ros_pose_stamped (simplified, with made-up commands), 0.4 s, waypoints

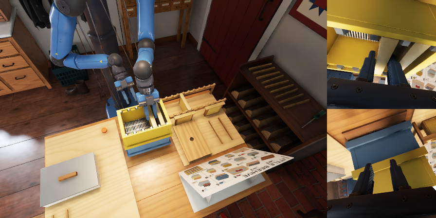R 342 -214 178, 70 -27 -66, 50 85 18, 35. L 520 -250 245, 42 -27 -86, 54 84 -1, 27. Base. Camera 804 -547 921, -33 45 -83, 78 63 4
right_pose: {position: {x: 0.3417, y: -0.2145, z: 0.1776}, orientation: {x: 0.275, y: 0.870, z: -0.024, w: 0.409}}
right_gripper: {position: 0.0353}
left_pose: {position: {x: 0.5200, y: -0.2502, z: 0.2446}, orientation: {x: 0.268, y: 0.928, z: -0.075, w: 0.249}}
left_gripper: {position: 0.0272}
base: {forward: 0.0000, left: 0.0000, turn_left: 0.000}

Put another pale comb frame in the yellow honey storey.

right_pose: {position: {x: 0.3417, y: -0.2143, z: 0.1777}, orientation: {x: 0.275, y: 0.870, z: -0.024, w: 0.409}}
left_pose: {position: {x: 0.5199, y: -0.2446, z: 0.2844}, orientation: {x: 0.277, y: 0.924, z: -0.075, w: 0.252}}
